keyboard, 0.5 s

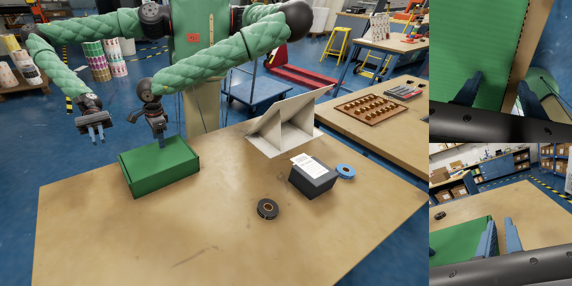R -394 449 578, 46 20 -86, -88 4 -47, 15. L -214 513 664, 0 100 0, -51 0 86, 60. Base. Camera 611, 1 62 79, 100 -1 0

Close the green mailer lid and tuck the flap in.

L> r4 s1 x5
